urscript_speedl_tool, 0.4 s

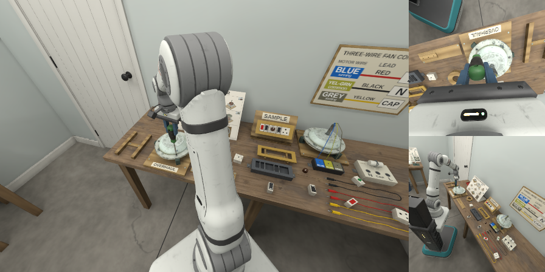R -150 482 558, -1 100 0, -91 -1 41, 31. Base. Head -35 43. Camera 706, 0 68 74, 100 0 0

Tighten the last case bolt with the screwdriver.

speedl(in_tool([0.000, 0.004, 0.000, 0.00, 0.01, 2.09]), a=5)
rq_move(205)
set_base([0.000, 0.000, 0.000])
set_head([0.00, 0.00])
